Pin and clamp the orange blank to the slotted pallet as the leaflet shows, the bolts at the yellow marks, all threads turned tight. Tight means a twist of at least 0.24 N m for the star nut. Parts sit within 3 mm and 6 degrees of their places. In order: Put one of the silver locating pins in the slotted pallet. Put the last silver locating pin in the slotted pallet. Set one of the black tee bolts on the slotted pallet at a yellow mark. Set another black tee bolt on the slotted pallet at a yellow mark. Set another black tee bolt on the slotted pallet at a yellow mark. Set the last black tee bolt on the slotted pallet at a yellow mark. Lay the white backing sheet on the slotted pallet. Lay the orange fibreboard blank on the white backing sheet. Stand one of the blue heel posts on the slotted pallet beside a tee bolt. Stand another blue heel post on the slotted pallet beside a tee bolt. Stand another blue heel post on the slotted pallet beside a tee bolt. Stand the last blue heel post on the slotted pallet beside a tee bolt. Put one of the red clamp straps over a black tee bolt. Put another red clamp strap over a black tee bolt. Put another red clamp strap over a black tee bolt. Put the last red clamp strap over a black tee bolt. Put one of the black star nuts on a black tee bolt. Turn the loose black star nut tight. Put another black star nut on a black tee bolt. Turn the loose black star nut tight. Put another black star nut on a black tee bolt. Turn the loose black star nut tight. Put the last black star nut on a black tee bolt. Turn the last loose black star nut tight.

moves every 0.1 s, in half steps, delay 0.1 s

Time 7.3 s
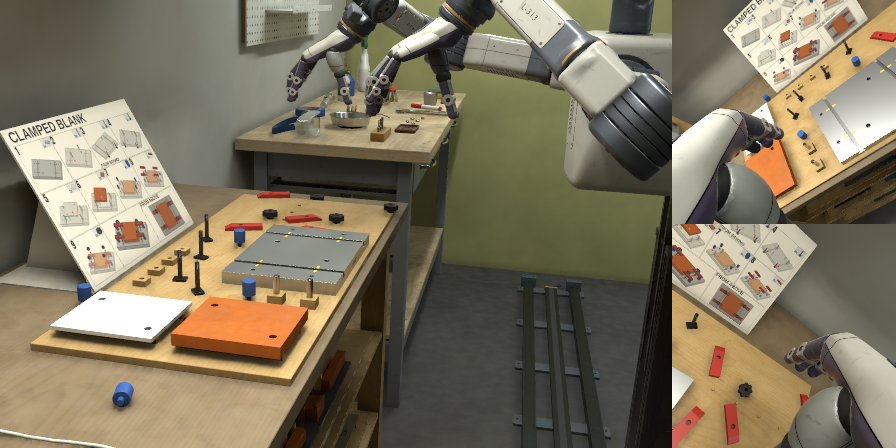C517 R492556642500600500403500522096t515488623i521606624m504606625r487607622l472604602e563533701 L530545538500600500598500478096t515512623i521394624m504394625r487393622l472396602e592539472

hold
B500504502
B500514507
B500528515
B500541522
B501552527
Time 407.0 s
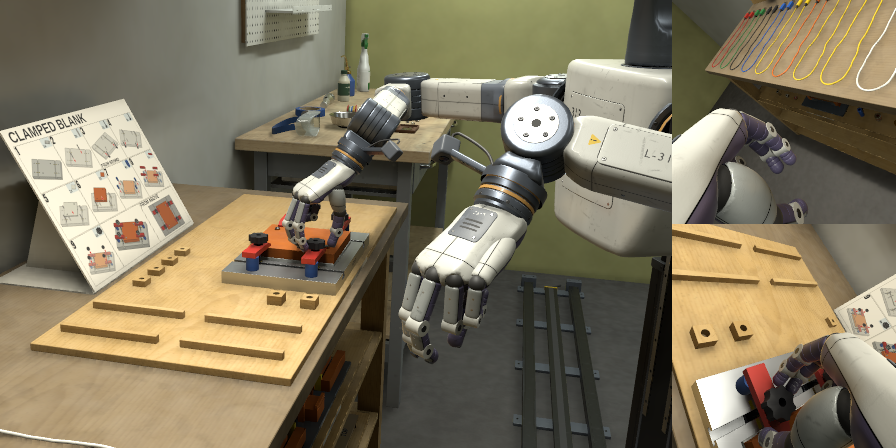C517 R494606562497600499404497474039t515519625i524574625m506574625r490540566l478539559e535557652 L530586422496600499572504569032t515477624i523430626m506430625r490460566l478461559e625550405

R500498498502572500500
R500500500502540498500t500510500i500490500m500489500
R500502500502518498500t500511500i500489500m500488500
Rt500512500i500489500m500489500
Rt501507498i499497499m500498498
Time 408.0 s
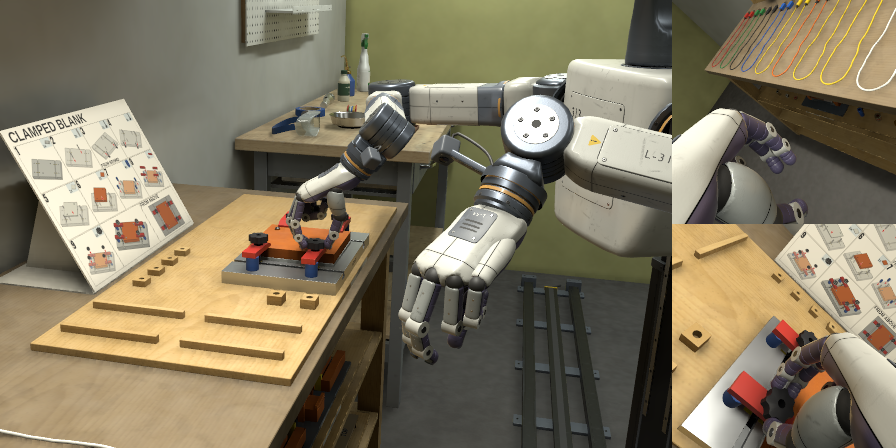C517 R494606562497600500400497509024t514528624i524568625m506567625r490540562l479540556e529558643 L530586422496600499572504569032t515477624i523430626m506430625r490460566l478461559e625550405

Rr500500497l500500498
Rr500500497l500500498
R500500500500498500500
R500500500500486500500r500501497l500501498
R500500500500472500500
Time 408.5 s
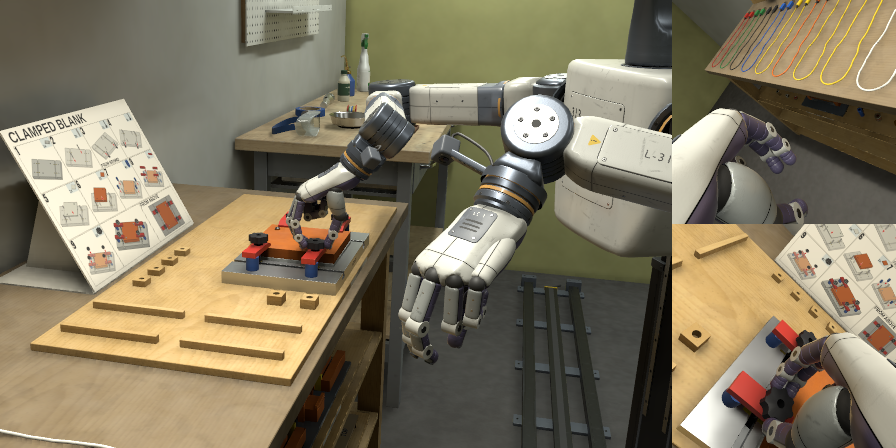C517 R494606562497600501400497505025t516528624i524568625m507567625r490540558l479540553e530558644 L530586422496600499572504569032t515477624i523430626m506430625r490460566l478461559e625550405

R500500500500460500500
R500500498500452500500t503540481r499501499l500501498
R502500498498446500500
R503500497498440500500t498540481m499482492r500501499
R503500497498426500500e535488545
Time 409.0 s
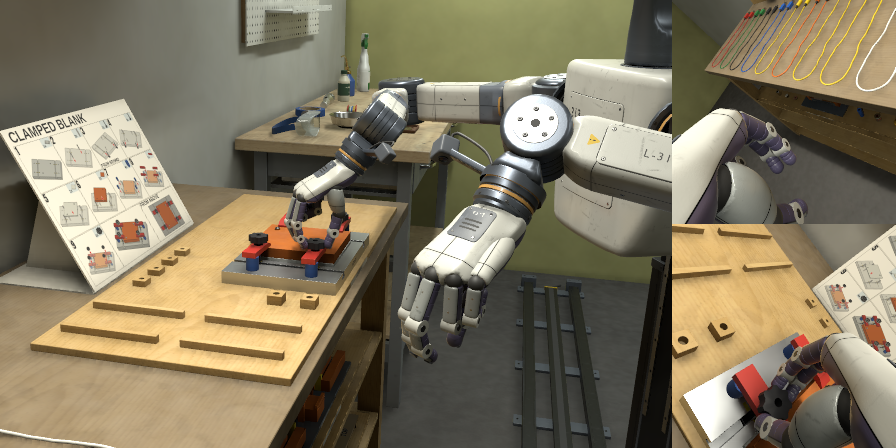C517 R494606563497600499406497465023t525528624i523568625m506563624r490542556l478542551e537558654 L529586422496600499572504569032t515477624i523430626m506430625r490460566l478461559e625550405

R505500495500414500500t491539481i498477492m499485493r500502499e529476535
R506500493500410500500
R508500494498412500500t485538482i498475492
R507500495498414500500
R505500497498414500500t486537482
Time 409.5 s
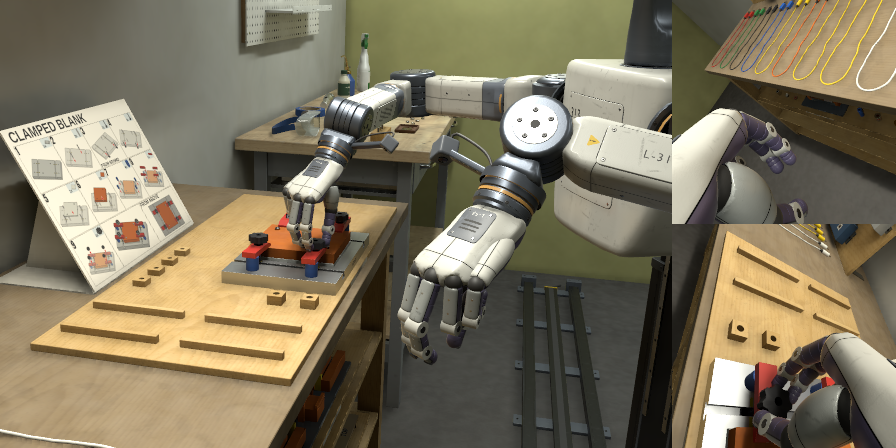C517 R494606563498600498459497409023t519529624i524569626m505566625r490543556l478542551e541554659 L530586422496600499572504569032t515477624i523430626m506430625r490460566l478461559e625550405

R502500498498414500500i497476492m501482492e481506477
R498500500498412500500i497478492m501479491 Le500502498
R496500501500404500500t503537483i497480493m500478490e459510448
R494500501502390500500
R494500499502380500500t510537484i496483494
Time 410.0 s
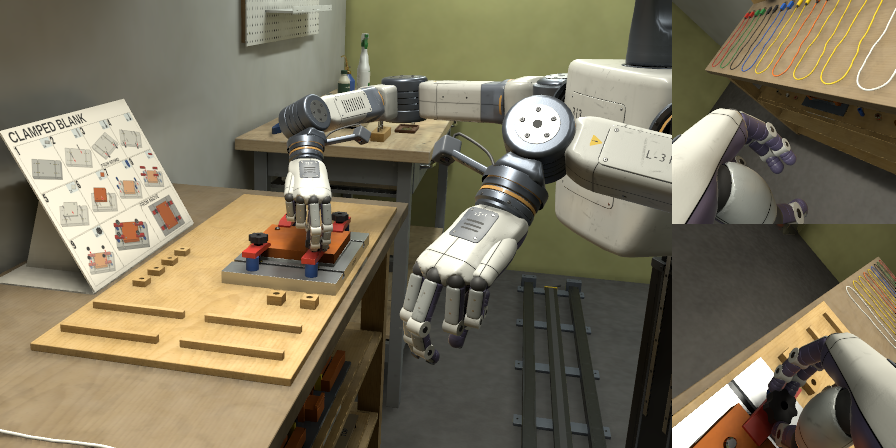C517 R494606563501600497531496405022t506529623i526564625m507568625r490543556l478542551e533557649 L530586422496600499572504569032t515477624i523430626m506430625r490460566l478461559e625550405

R497500497500374500500e439504390
R498500498502374500500t511537484i495484494
R501500496504374501500
R501500494504372501500e461468382
R503500495504372501500t510539482i496482493e471430393 Le500504500
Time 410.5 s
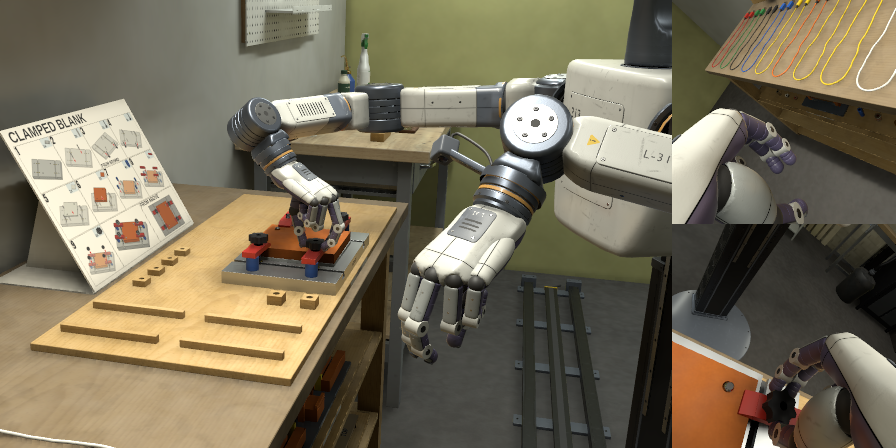C517 R494606562503600498599497484024t510527624i525565625m507567625r490543556l478542551e521556622 L529586422496600499572504569032t515477624i523430626m506430625r490460566l478461559e625550405

R503500495504378501500e483410404
R503500497504388501500e493420423
R502500498504412501500e498448446
R502500500502438500500t505541481m499481492
R500500500502466500500
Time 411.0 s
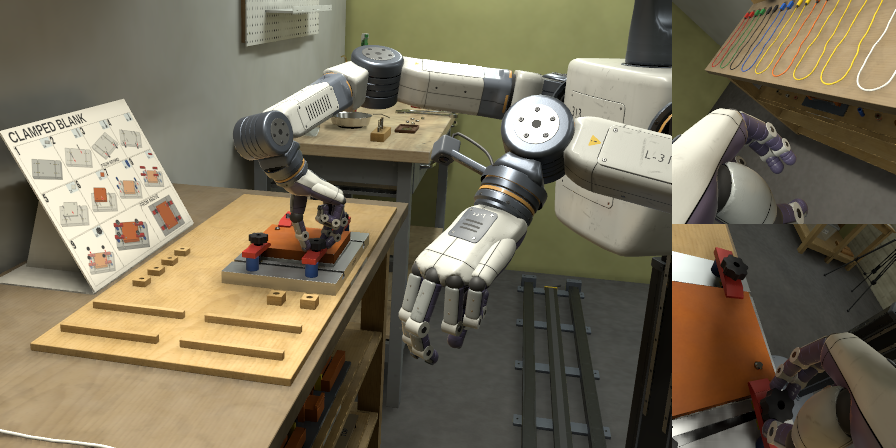C517 R494606561503600501576497565024t514527624i524566625m506566625r490543556l478542551e518540607 L529586422496600499572504569032t515477624i523430626m506430625r490460566l478461559e625550405

hold
hold
hold
R500500502502546500500
R500500502502592500500e503512533
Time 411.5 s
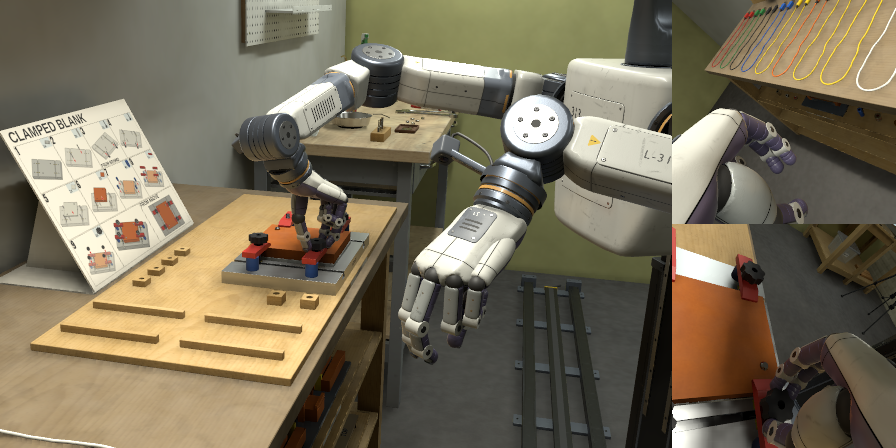C517 R494606561503600501580497560024t514527624i525566625m506566625r490543556l478542551e518541607 L530586422496600499572504569032t515477624i523430626m506430625r490460566l478461559e625550405

R499500504502618500500
R501500504500622500500e509508576
R502500502500622500500t508540481i496480492
R502500502500622500500e528498605
R502500502498620500500
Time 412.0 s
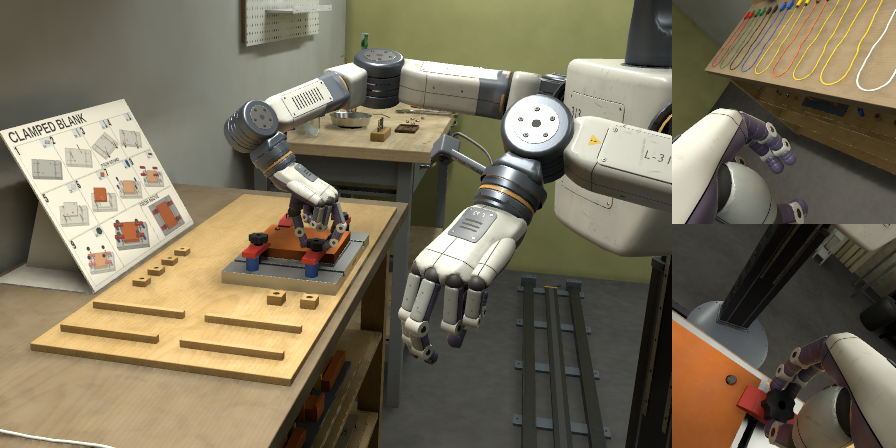C517 R494606562503600499592497461024t513527624i524566625m506566625r490543556l478542551e522543626 L530586422496600499572504569032t515477624i523430626m506430625r490460566l478461559e625550405

R502500502498620500500e546490613
R503500503498620500500
R503500503500614500500e555476592
R503500503498586500500
R502500500498554502500
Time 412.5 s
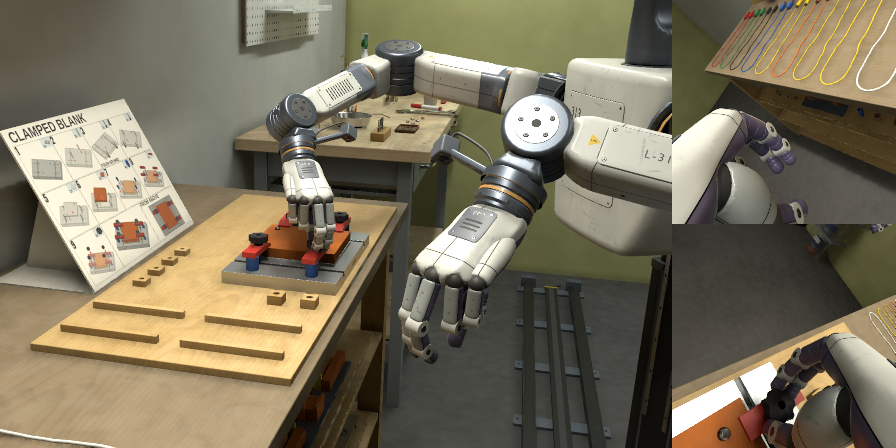C517 R495606562501600497520497402024t513527624i524566625m506567625r490543556l478542551e534539649 L530586422496600499572504569032t515477624i523430626m506430625r490460566l478461559e625550405

R502500500500526502500e515484516
hold
hold
R502500500500500500500
hold
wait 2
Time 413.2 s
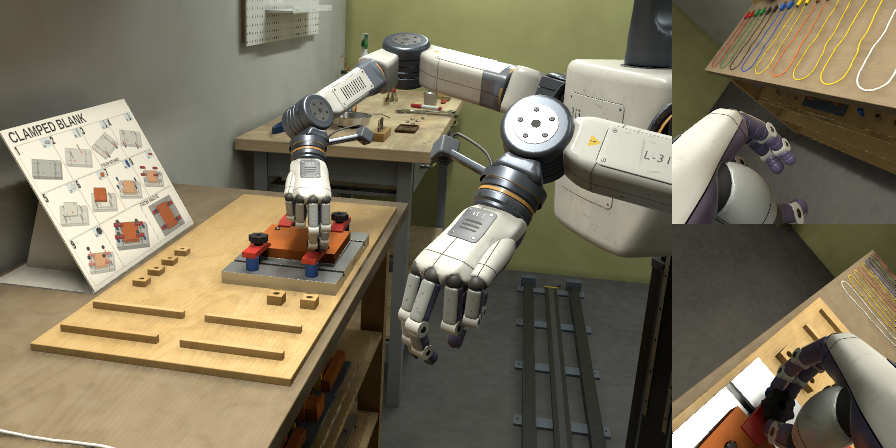C517 R495606562500600496508496400024t513527624i524566625m506567625r490543556l478542551e536537651 L529586422496600499572504569032t515477624i523430626m506430625r490460566l478461559e625551405

R502500500500530500500
R502500500502560500500
R502500500500572500500e521434505
R502500500500562500500
R502500500500550500500t509540481i497479492m499479490
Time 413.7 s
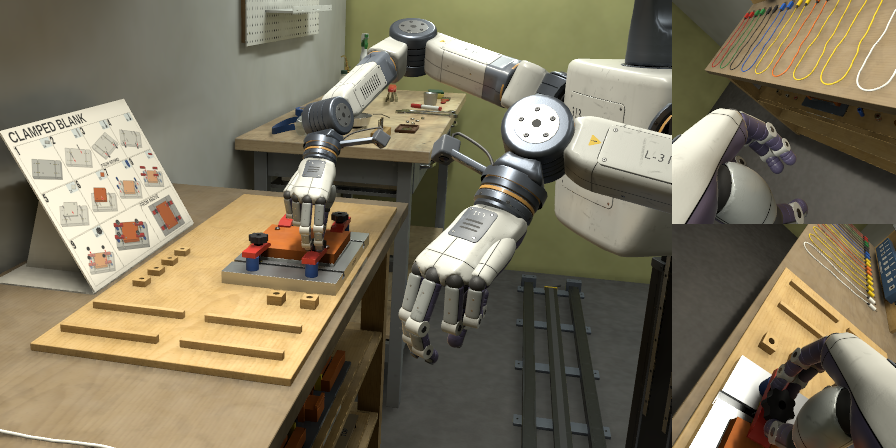C517 R495606562499600497467497406024t513527624i524566625m506567625r490543556l478542551e539526652 L530586422496600499572504569032t515477624i523430626m506430625r490460566l478461559e625550405

R500500500500544500500
R502500502500542500500e506434462
R504500501500542500500e504466480
R502500500500534500500
R500500502500520500500
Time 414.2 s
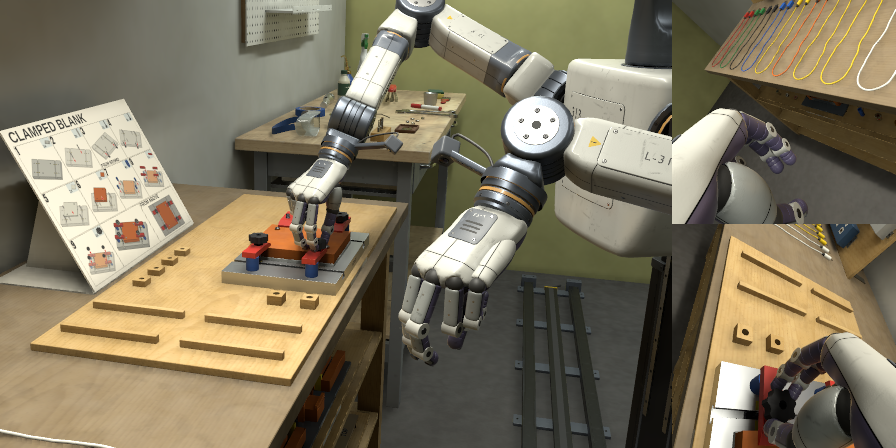C517 R495606562498600497437497423024t513528624i524566625m504567625r490543556l478542551e540515646 L529586422496600499572503569032t515477624i523430626m506430625r490460566l478461559e625550405

hold
hold
hold
R502502500500532498500e493548523
R502502500500564500500e483584529
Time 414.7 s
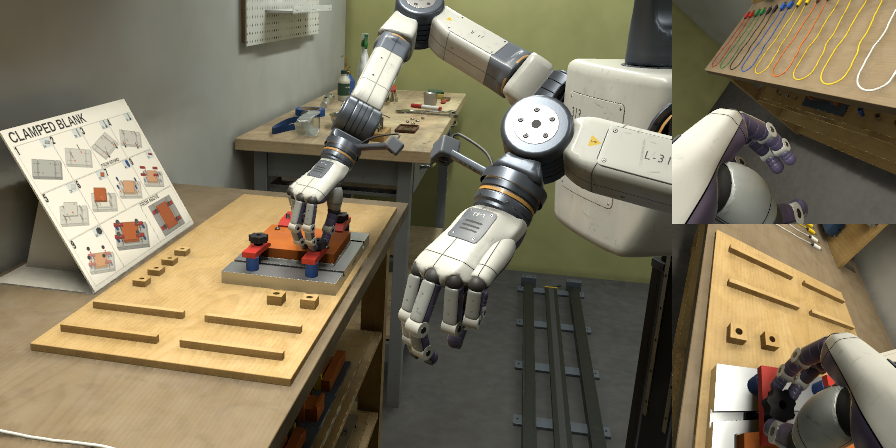C517 R495606562498600498430497428024t513528624i524566625m504567625r490543556l478542551e540518648 L530586422496600499572504569032t515477624i523430626m506430625r490460566l478461559e625550405

R502500502500586502500e473578508
R500500502500586502500
R500500500500558500500
R500500502500526500500
hold
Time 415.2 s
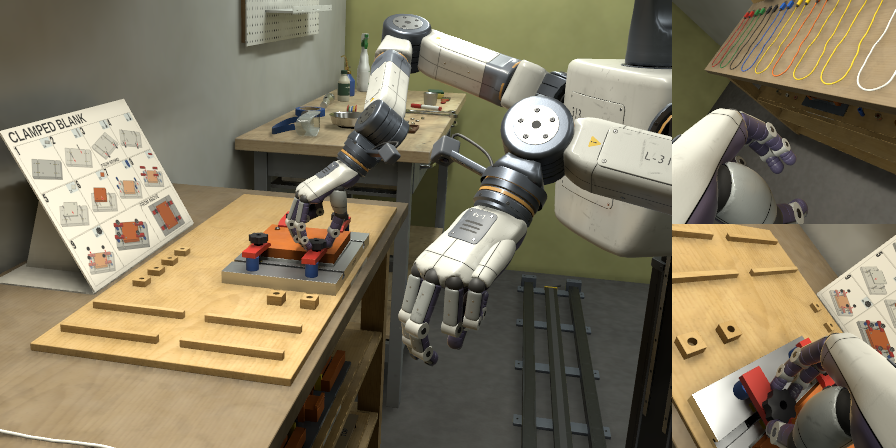C517 R495606561497600499403496474024t511528623i524566625m504567625r490543556l478542551e534528646 L530586422496600499572503569032t515477624i523430626m506430625r490460566l478461559e625550405

Rt513539482i497478492
hold
hold
hold
R500500502500528500500
R500500500500548500500
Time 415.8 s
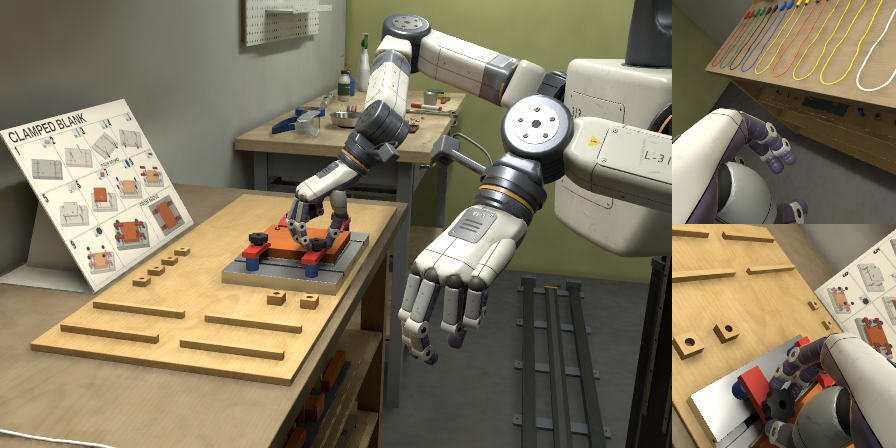C517 R495606562497600499402496480023t512528624i526566625m505567625r490543556l478542551e533528645 L530586422496600499572504569032t515477624i523430626m506430625r490460566l478461559e625550405

R500500500500540500500t513539481i494478491
hold
hold
hold
Rt515540481
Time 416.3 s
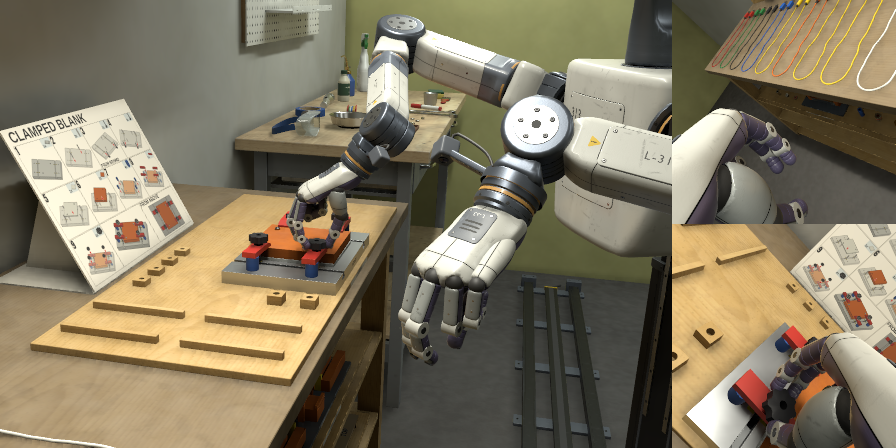C517 R495606561496600499400496496024t511528624i524566625m504567625r490543556l478542551e531529640 L530586422496600499572504569032t515477624i523430626m506430625r490460566l478461559e625550405

hold
hold
R501500504500522500500e491492477
R500500502500538500500
R500500502502532500500
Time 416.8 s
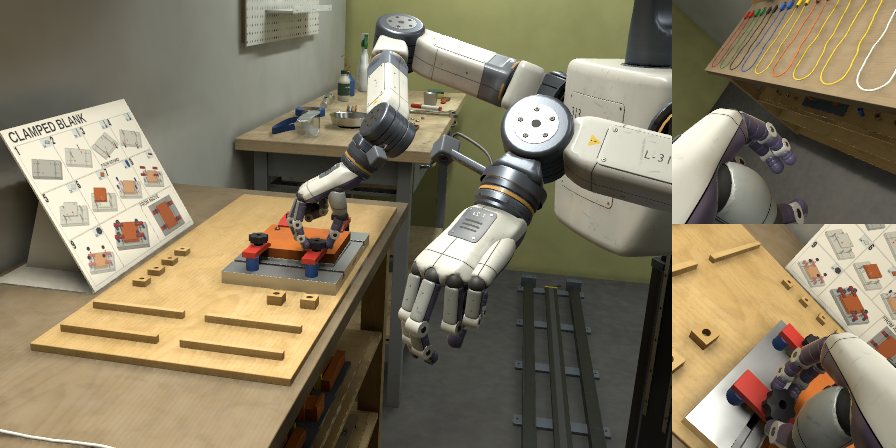C517 R495606561496600500400496508024t512528624i524566625m504567625r490543556l478542551e529527637 L529586422496600499572504569032t515477624i523430626m506430625r490460566l478461559e625550405

hold
hold
hold
R500500502500522500500
R500500502500538500500t515540481
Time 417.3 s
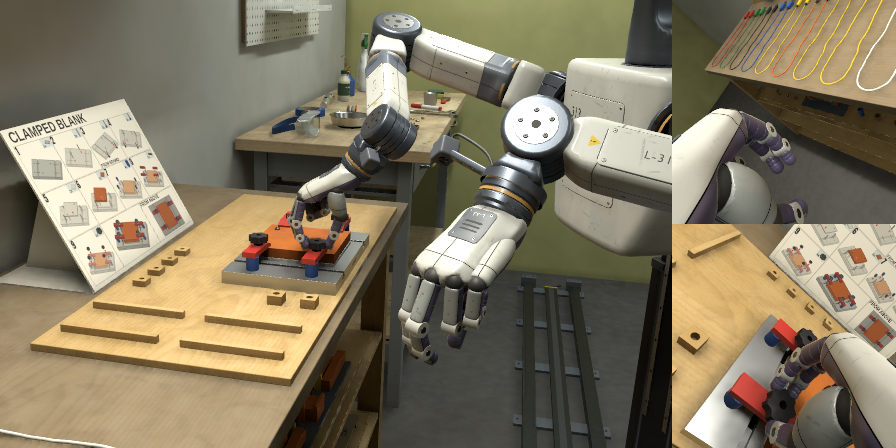C517 R495606561496600500402496518024t512528624i524566625m504567625r490543556l478542551e528528634 L530586422496600499572504569032t515477624i523430626m506430625r490460566l478461559e625550405

R500500502500532500500
R502500502500516500500
hold
hold
hold
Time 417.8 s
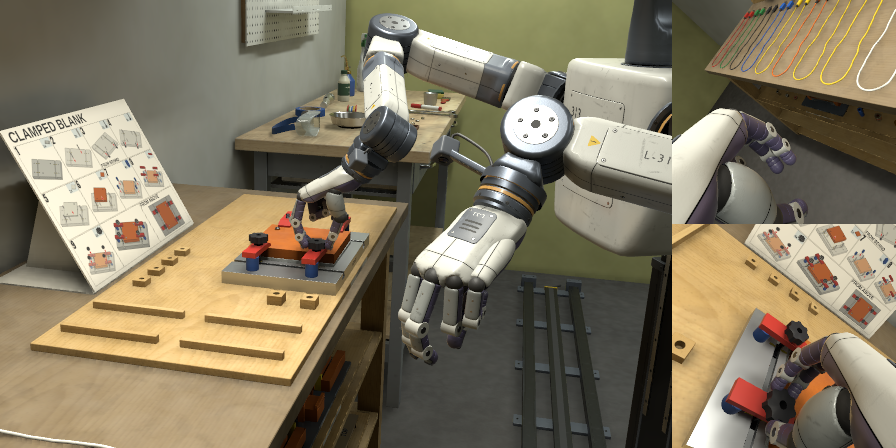C517 R495606561496600501405496530024t512528624i524566625m504567625r490543556l478542551e526528631 L529586422496600499572504569032t515477624i523430626m506430625r490460566l478461559e625550405

R499500504500522498500t517540480e495494478
R499500504500540498500
R500500502502534500500
hold
hold
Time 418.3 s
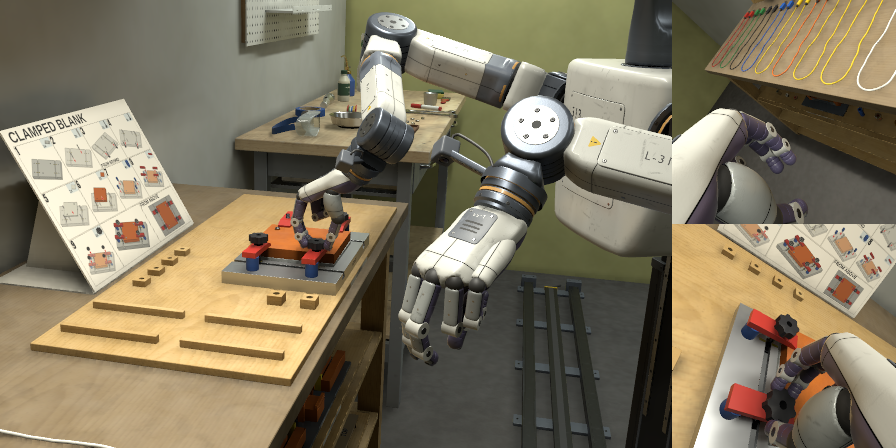C517 R495606561497600502411496546024t512528624i524566625m504567625r490543556l478542551e525528626 L529586422496600499572504569032t515477624i523430626m506430625r490460566l478461559e625550405

hold
hold
R501500504500524500500
R499500504500540500500
R500500502500534500500
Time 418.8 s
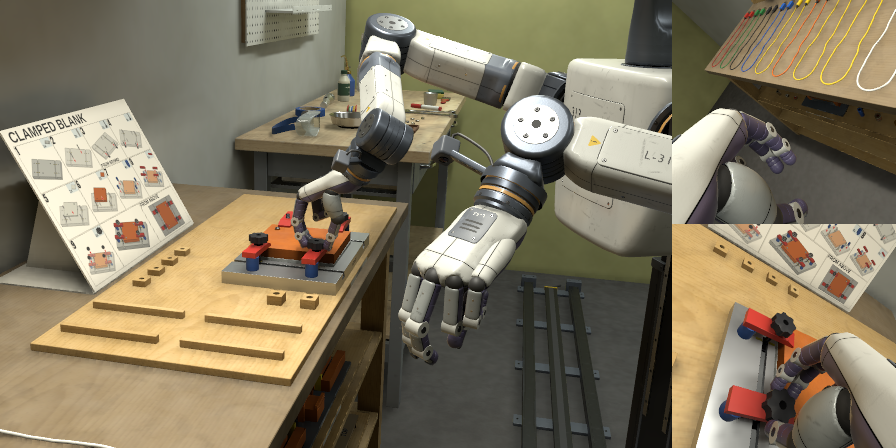C517 R495606561497600502417496556024t512527624i524566625m505567625r490543556l478542551e524528623 L530586422496600499572504569032t515477624i523430626m506430625r490460566l478461559e625550405

hold
hold
Rt517541480i497476491m501482492
hold
Rt509522493i499487496m501492497
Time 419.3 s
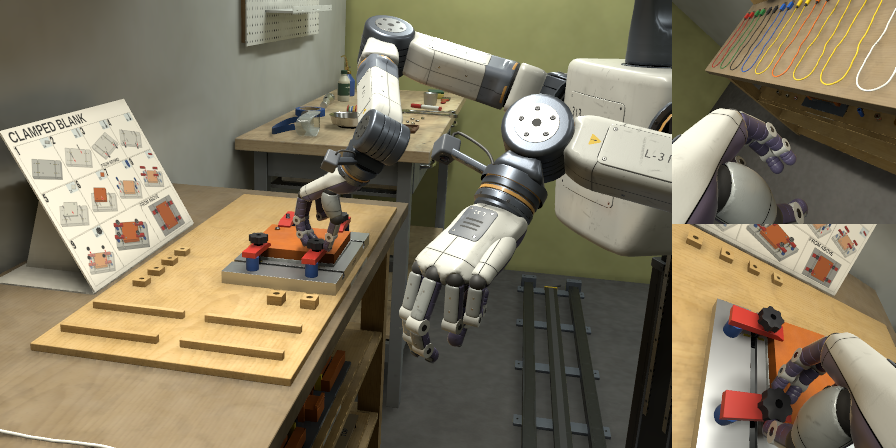C517 R495606562497600503421496561024t515527624i521568625m505564624r490543556l478542551e523529622 L530586422496600499572504569032t515477624i523430626m506430625r490460566l478461559e625550405

R497500495t499500500i501500500m499500500
Rt499498500i501502500m499502500
Rt500496500i500504500m499504500
R499500496t502492500i500508500m500508500r500499502l500499501
Rt503493500i501507500m501509500r500496504l501497503
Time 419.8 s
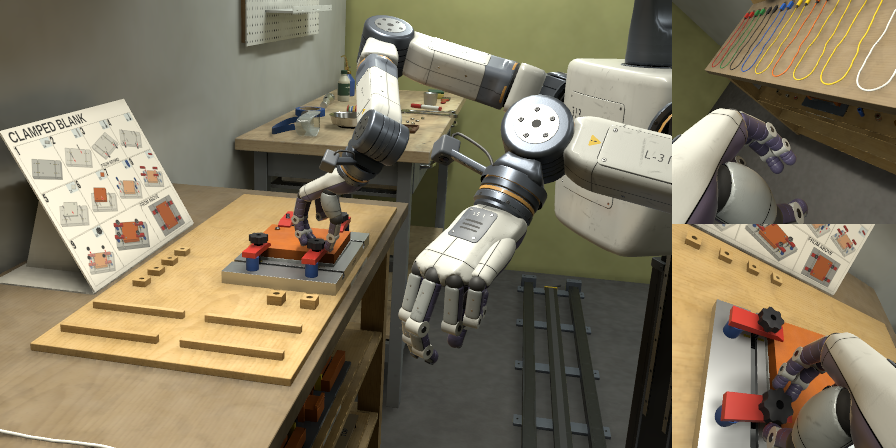C517 R495606562497600502422496562033t514522624i523572625m504569625r490543556l478542551e523529622 L530586422496600499572504569032t515477624i523430626m506430625r490460566l478461559e625550405

Rt501496500i501502500m501507500r500499505l501498505
Rt501500500m501502500r500499503
Rt500502500r500500506l500500502
Rl500500503
Rr500499505
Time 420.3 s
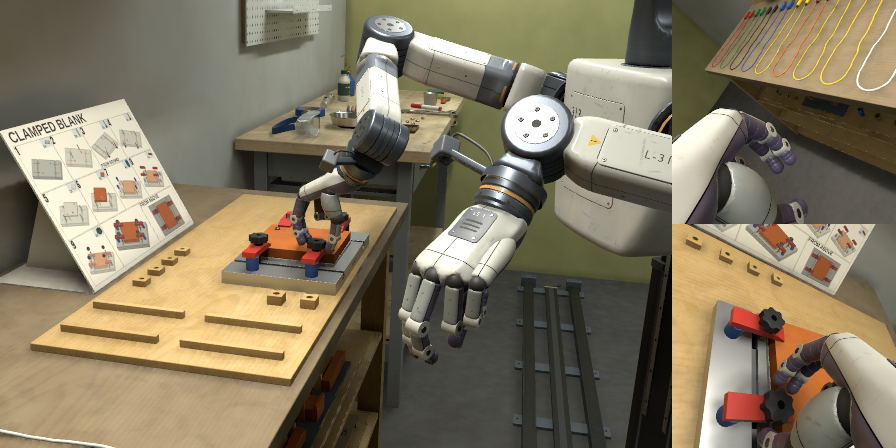C517 R495606562497600502422496562040t515519624i524574625m506574625r490540564l478539556e523529622 L530586422496600499572504569032t515477624i523430626m506430625r490460566l478461559e625550405

Rm501500501r500500502l500500503
hold
R500498500t500497500i500503500m500503500
R500486500m500503500l501500501
R500474502
R499464514
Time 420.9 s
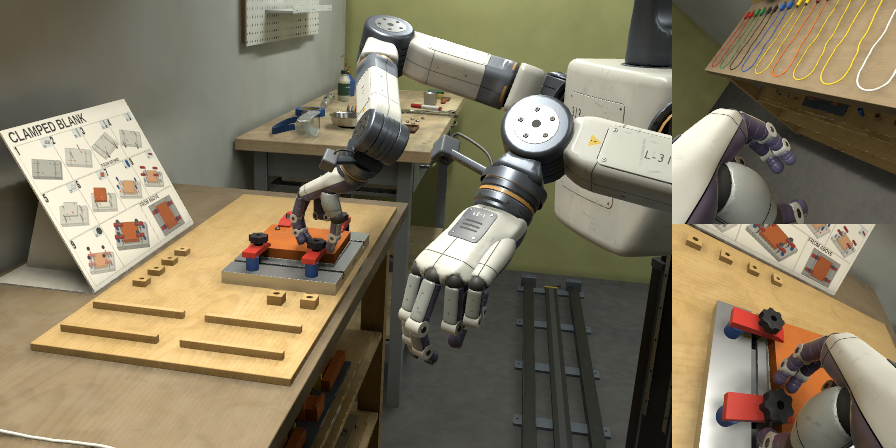C517 R495604562497600502422496562044t515517624i524577625m506577625r490540566l479539559e524528622 L529586422496600499572504569032t515477624i523430626m506430625r490460566l478461559e625550405

R499464533500498500500e518476537
R497476567500496500500e529482570
R496492598500494500500e541496598
R497500622500492500500e557510622
R495502632500492500500e571520629
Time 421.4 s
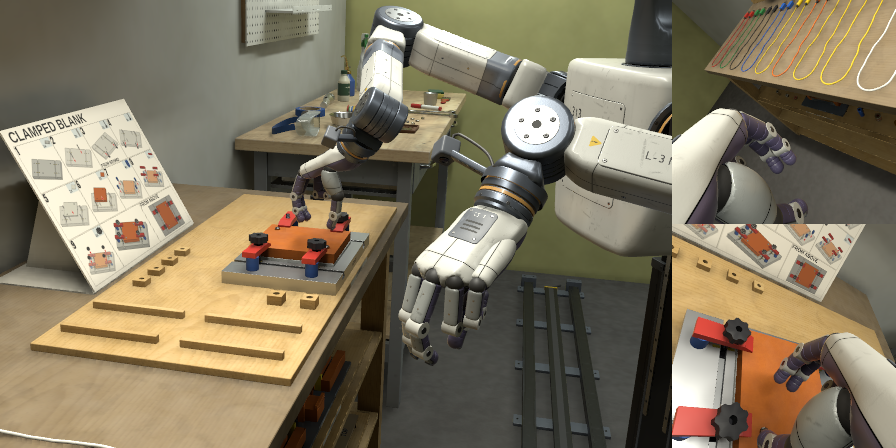C517 R494599577497600502420496559045t515517624i524577625m506577625r490540566l479539559e533525642 L530586422496600499572504569032t515477624i523430626m506430625r490460566l478461559e625550405

R496500636500492500500e587528631
R496502636500490500500e600550629
R496500636500490500500e609564617
R496502636500492500500
R495500638500492500500
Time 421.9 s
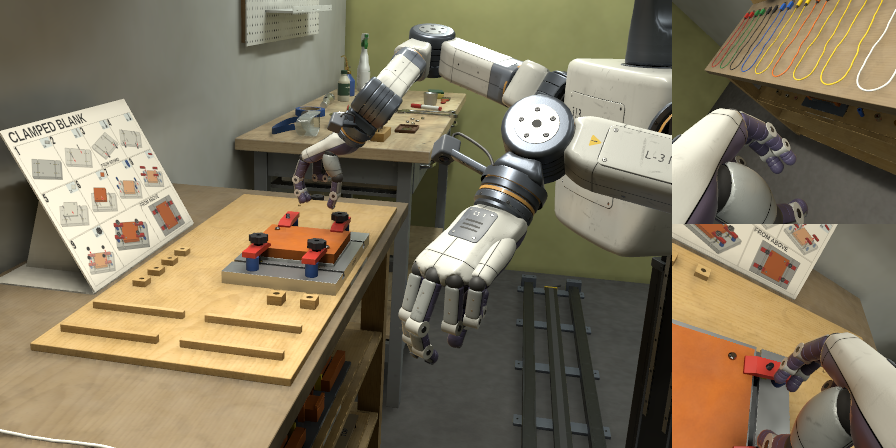C517 R493599611497600502415497553045t515517624i524577625m506577625r490540566l479539559e559538672 L530586422496600499572504569032t515477624i523430626m506430625r490460566l478461559e625550405

R496500636502492500500
R495500638502492500500
R495502638500490500500
R495502638500490500500
R493502638502490500500
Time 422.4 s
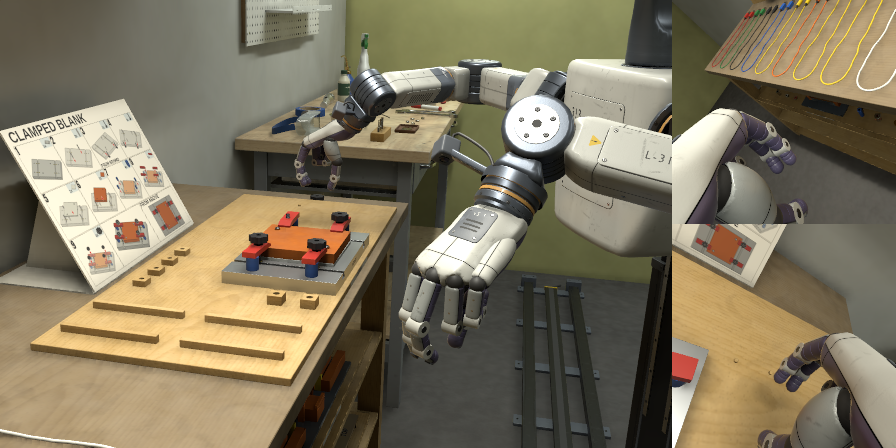C517 R492599646497600501411497546045t515517624i524577625m506577625r490540566l479539559e586554684 L530586422496600499572504569032t515477624i523430626m506430625r490460566l478461559e625550405

R494500636502492500500e560546505
R496500636500492500500e549538503
R494500634500490502500e539528501
R496504636502490500500e522512501
R494502626502492502500e508508500
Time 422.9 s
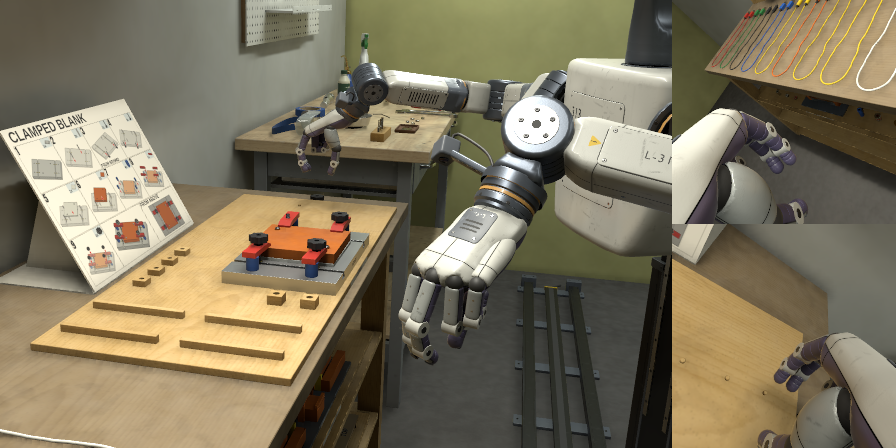C517 R491599681497600501408497538045t515517624i524577625m506577625r490540566l479539559e597562685 L530586422496600499572504569032t515477624i523430626m506430625r490460566l478461559e625550405

R496508610502494500500
R497524577502496500500
R500542547502496500500
R499546522
R500536508
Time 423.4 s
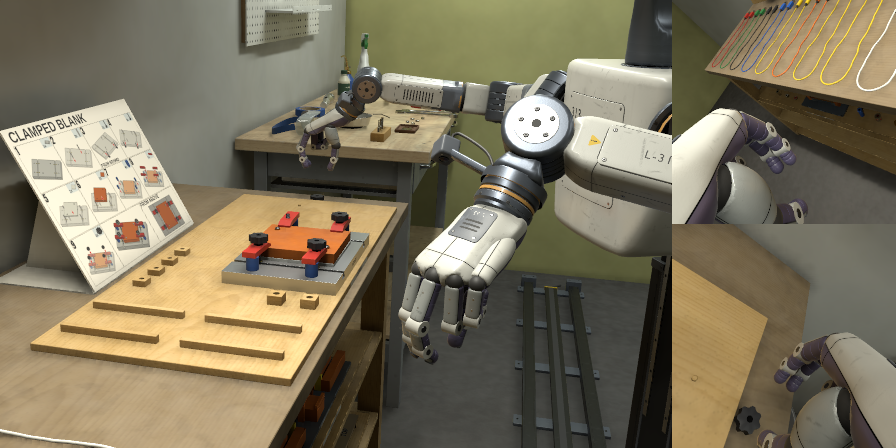C517 R491605702497600501406497534045t515517624i524577625m506577625r490540566l479539559e597562685 L530586422496600499572504569032t515477624i523430626m506430625r490460566l478461559e625550405

R500522500
hold
hold
hold
R500508500500498500500
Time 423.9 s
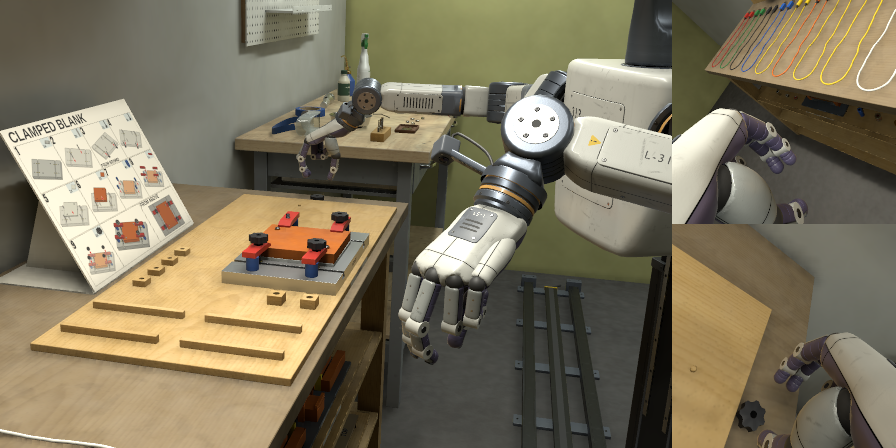C517 R491609703497600501406496534045t515517624i524577625m506577625r490540566l479539559e598562685 L530586422496600499572504569032t515477624i523430626m506430625r490460566l478461559e625550405

R500516498500494500500
R500530498500490500500
R500540498500488502500e502510498
R500548500500490502500e498506500
R498546500e494494501
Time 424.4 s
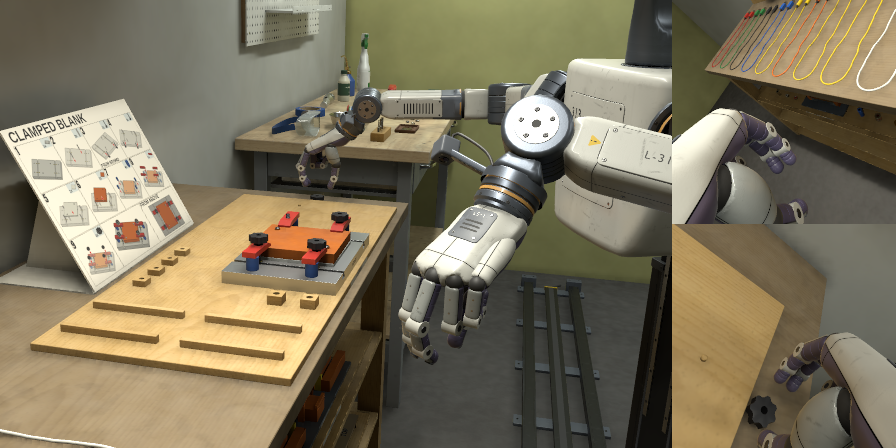C517 R491617703496600501404496527045t515517624i524577625m506577625r490540566l479539559e598563685 L530586422496600499572504569032t515477624i523430626m506430625r490460566l478461559e625550405

R498536500500498500500e489484502
R498524500
R500514500
hold
hold
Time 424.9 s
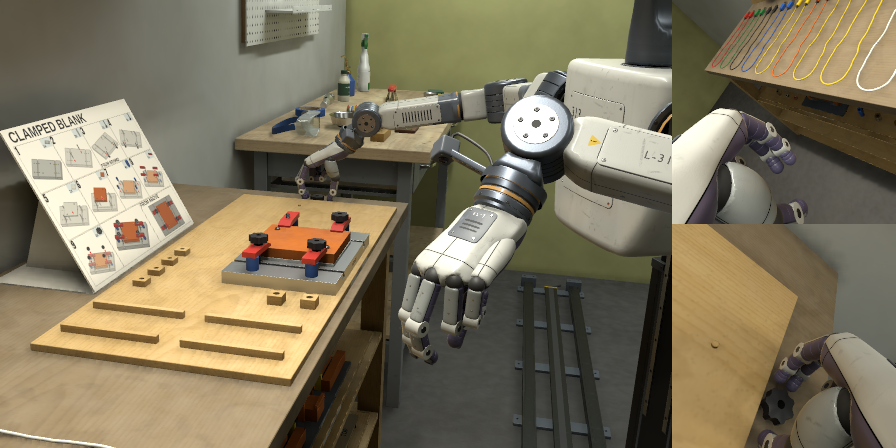C517 R491623703496600501403496526045t515517624i524577625m506577625r490540566l479539559e596560685 L530586422496600499572504569032t515477624i523430626m506430625r490460566l478461559e625550405

Rt500506500i500494500m500494500
Rt500512500i500488500m500488500
Rt500505500i500498500m500498500
Rt501518496i499492498m500492497r500500498l500500498
Rt500503499i500497499m500496499r499500500l500499500
Rt501518495i499487497m499487496r500500498l500500499
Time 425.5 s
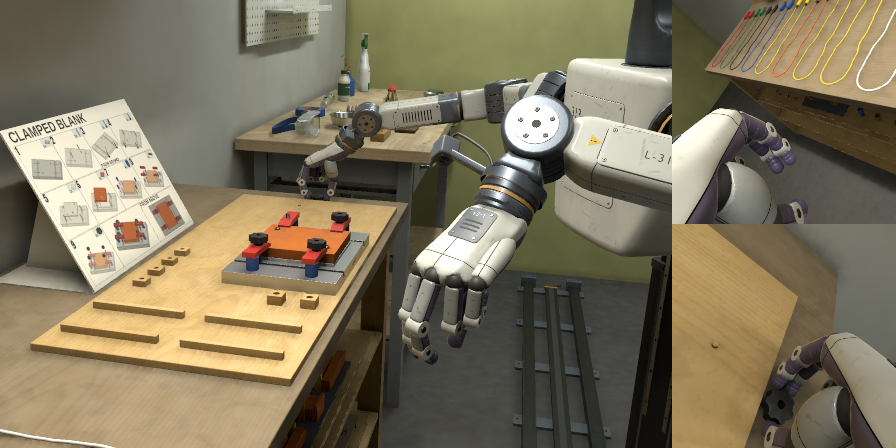C517 R491623702496600501403496526028t515527624i523570625m506570625r490540565l479539559e596560685 L530586422496600499572504569032t515477624i523430626m506430625r490460566l478461559e625550405

Rt503531488i498481495m499481493r500500497l500500498
Rt505540482i497479493m499480491l501500497
Ri497481494r500500497l501501497
Rt505540482m500480492r500500497l501501498
Rt505538483m500481492l500501498
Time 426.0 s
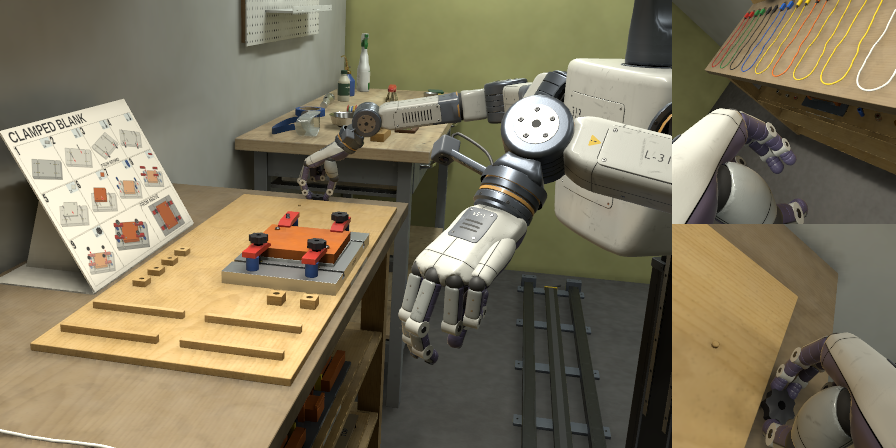C517 R491623702496600501403496526025t515527624i524567625m506567625r490540562l479539556e596560685 L530586422496600499572504569032t515477624i523430626m506430625r490460566l478461559e625550405

Rt504534486i498482494m500482493r500500497l500500498
Rt503529489i498485495m499485494l500500498
Rt502524492i498488496m499487495r500501497l500501498
R500492500t502519495i498491498m499490497l500501498
R500480500t502517495i499492498m499491497
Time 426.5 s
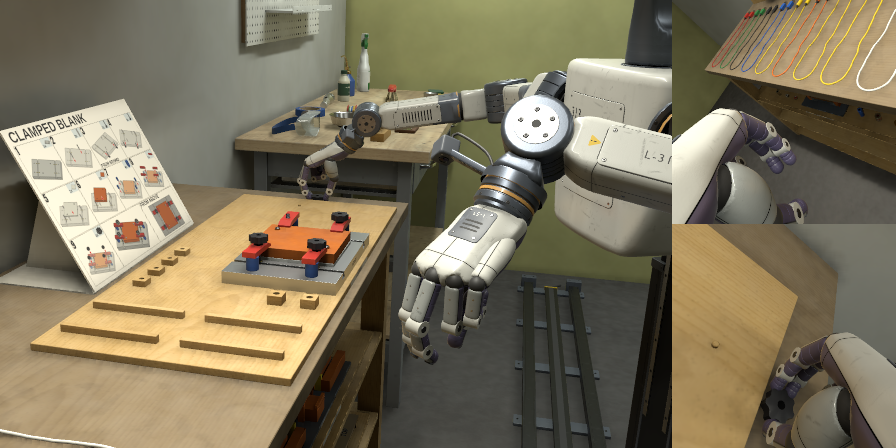C517 R491622702496600501403496526026t515526624i524566625m506568625r490541557l479541552e596560685 L530586422496600499572504569032t515477624i523430626m506430625r490460566l478461559e625550405

R500458500t502516495r500501499l500501499
R500430500t502516496i499492498
R501414496500496500500t502522493i498489497m500489496r499501499
R500408490500488498500t503529489i498486495m500485494r499502499
R498426475500470498500t503531488i498485495
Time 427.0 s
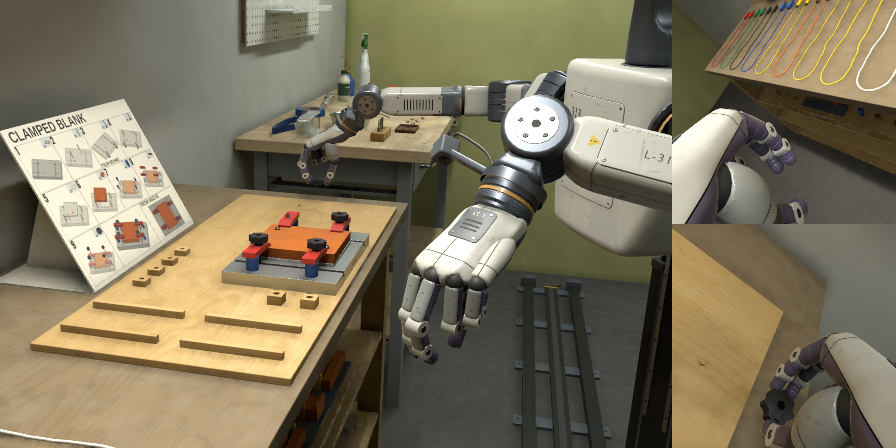C517 R491608702496600501403496524026t515526624i524567625m506568625r490542556l478542551e598560685 L530586422496600499572504569032t515477624i523430626m506430625r490460566l478461559e625550405

R492454453498448500500t503531488i497484495m500484494e486500499
R490478434498428500500t504531488i497484495e476496499
R489488422498412500500t504530489e462486497
R489492413500402500500t504528490i498485496e452474495
R489492411500400500500t503526491i498487496m499486494
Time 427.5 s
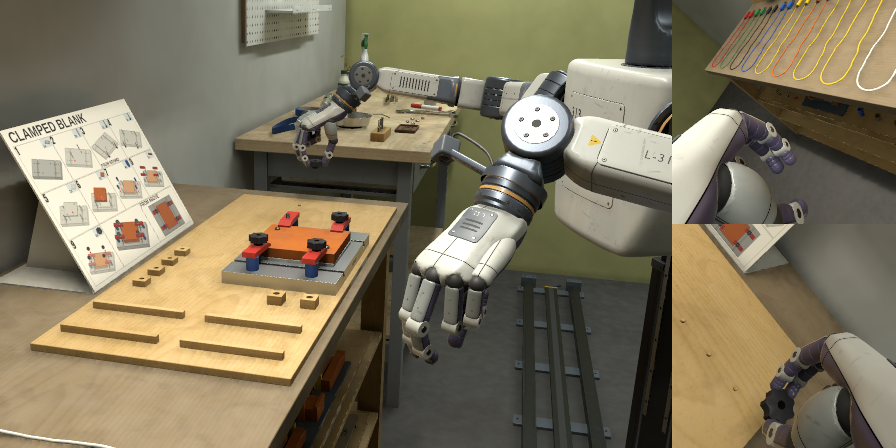C517 R489598687497600498405497468025t515527624i524566625m507568625r490543556l478542551e591558685 L530586422496600499572504569032t515477624i523430626m506430625r490460566l478461559e625550405

R487490411498398500500t503523493i498488497m499487496
R487490411498398500500t503521494i498489497m499489496
R488492409498398500500t503519495i498490498m500490497
R488494409500400498500t502518496i498491498m500491497
R488494409500400498500t502517496i498492498e387470446
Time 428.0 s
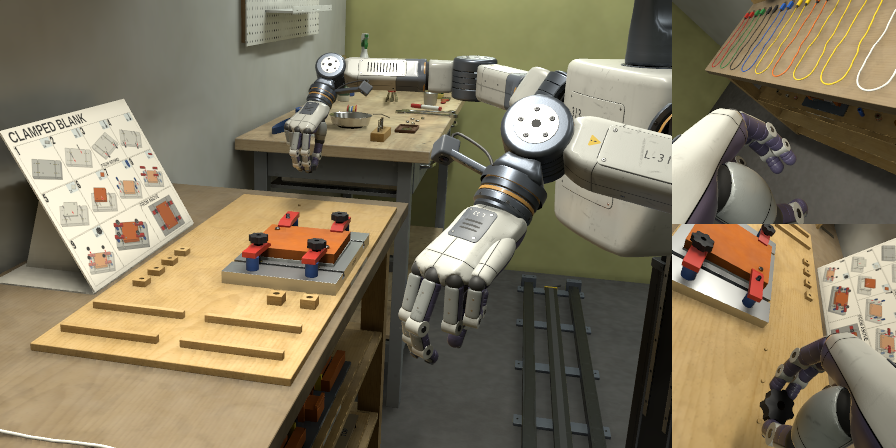C517 R486596665499600496465496406026t516526624i525566626m506567625r490543556l478542551e568544678 L530586422496600499572504569032t515477624i523430626m506430625r490460566l478461559e625550405

R488492407498400498500t502516496m500492497e391482436
R488494409498400498500t502515496e396480425
R488492409500398498500t501514496i498493498m500493498
R488492409502400498500
R488492407500400498500t501517495i499492497m500492497
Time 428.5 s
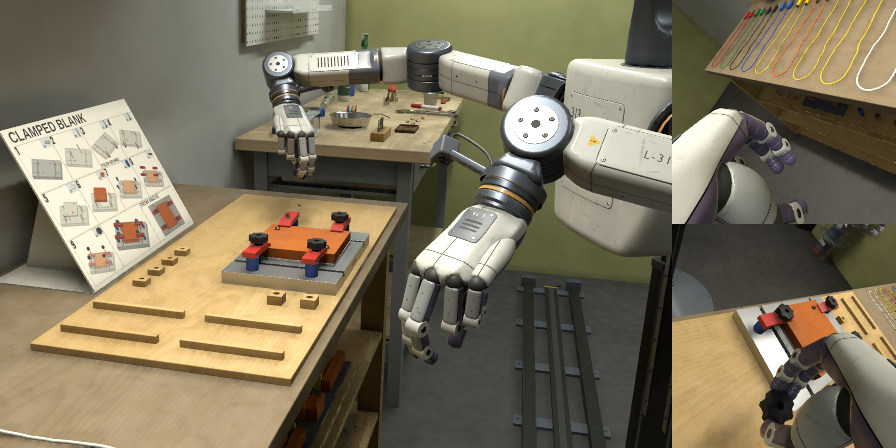C517 R483594642503600497551496414026t516525624i524566626m506567626r490543556l478542551e543540660 L529586422496600499572504569032t515477624i523430626m506430625r490460566l478461559e625551405

R490492409500400498500t501521494i499490497m500490496e429486408
R490492409500400500500t502523493i499489497m500489496e438468404
R489492413502404500500t502526491i498487496m500488495e449448398
R490490420500412500500m500487495e461446401
R492496435500428498500e475462420
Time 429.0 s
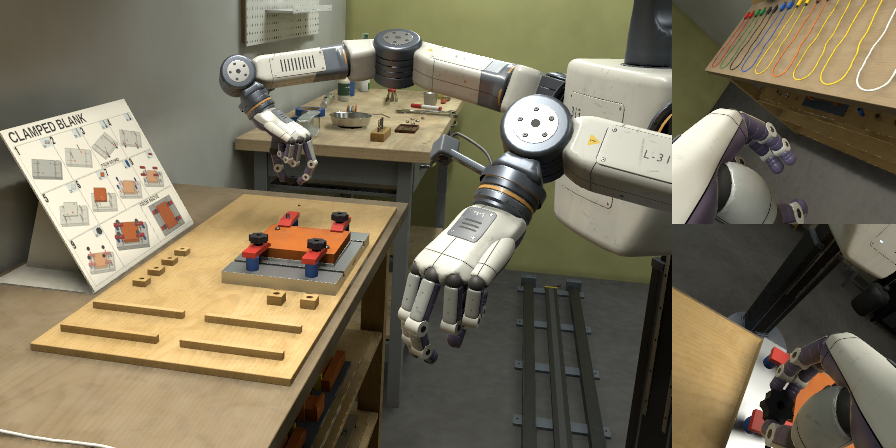C517 R479592617504600501599496490025t515526624i524566625m506567625r490543556l478542551e528531636 L529586422496600499572504569032t515477624i523430626m506430625r490460566l478461559e625550405

R496508454500448498500
R498520475500468500500t502524492m500488495
R498528491e494520499
R498524498t502522493i498488497m500489496
R500514500
